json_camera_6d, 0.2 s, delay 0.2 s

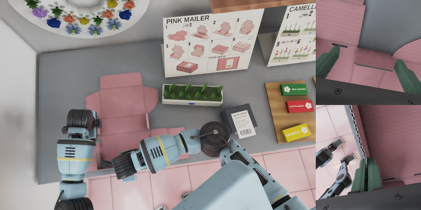R -112 257 915, -1 27 96, -12 -96 27, 3. L -273 105 968, 0 27 96, -11 -96 27, 99. Base. Camera 1015, 0 -27 -96
{"right": {"position": [-0.112, 0.257, 0.915], "rotation": [-0.993, 0.114, -0.041, -0.121, -0.956, 0.267], "gripper": 0.003}, "left": {"position": [-0.273, 0.105, 0.968], "rotation": [-0.994, 0.107, -0.031, -0.111, -0.957, 0.269], "gripper": 0.099}, "base": [0.000, 0.000, 0.000]}

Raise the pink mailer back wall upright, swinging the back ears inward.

{"right": {"position": [-0.112, 0.260, 0.926], "rotation": [-0.992, 0.119, -0.041, -0.126, -0.956, 0.267], "gripper": 0.000}, "left": {"position": [-0.273, 0.126, 0.946], "rotation": [-0.994, 0.107, -0.029, -0.111, -0.956, 0.270], "gripper": 0.099}, "base": [0.000, 0.000, 0.000]}
